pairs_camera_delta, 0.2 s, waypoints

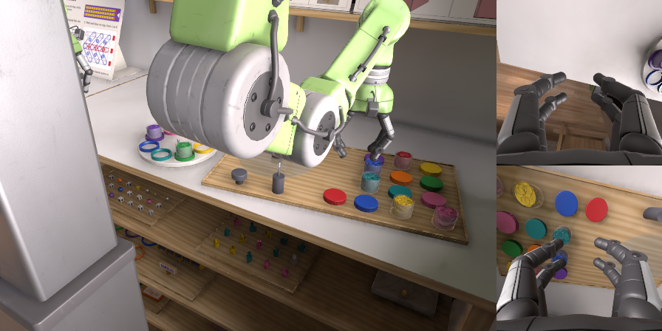R 230 -35 794, -2 85 52, -99 -10 12, 46, tips 18 -31 147, 18 31 146, -18 31 147, -18 -31 146. L -465 -201 988, -1 86 51, 96 16 -25, 40, tips 18 28 147, 18 -28 147, -18 -28 146, -18 28 147. Base. Camera 1277, 1 -86 -52

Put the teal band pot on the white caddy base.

R: position x=+29 y=+18 z=-4 rotation rx=-0.2 ry=+0.3 rz=-0.5 grip=+1 index index_x=+0 index_y=+1 index_z=+0 middle middle_x=+0 middle_y=+0 middle_z=+0 | L: position x=+0 y=+0 z=+0 grip=+1 thumb thumb_x=+0 thumb_y=+0 thumb_z=+0 index index_x=+0 index_y=+0 index_z=+0 middle middle_x=+0 middle_y=+0 middle_z=+0 ring ring_x=+0 ring_y=+1 ring_z=+0 | base forward=+0 left=+0 turn_left=+0.0
